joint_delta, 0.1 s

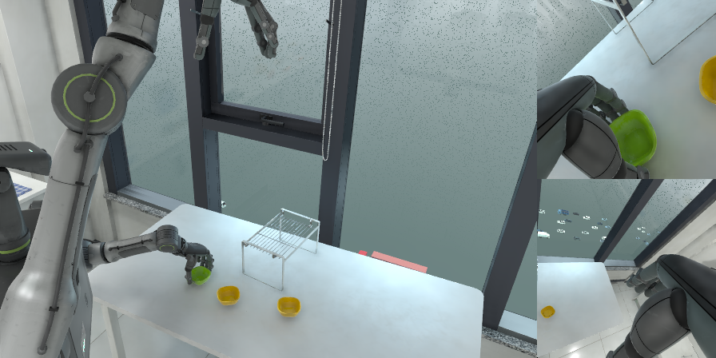R joints 153 9 4 19 -116 27, 509 73 938, 0 0 -100, 100 0 0, 114, tips 18 -13 147, 25 124 148, 5 125 149, -15 125 145, -33 123 122. L joints -8 41 123 15 -83 50, 461 511 32, 0 0 -100, -84 -54 0, 74, tips 18 -8 148, 25 -101 149, 5 -99 149, -15 -98 145, -32 -100 130. Torso joints 732. Camera 305 -759 1093, 28 84 -46, 95 -31 1

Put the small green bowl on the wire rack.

L500500501500499500498t500501500i500504500m500499500r500505500l500505500
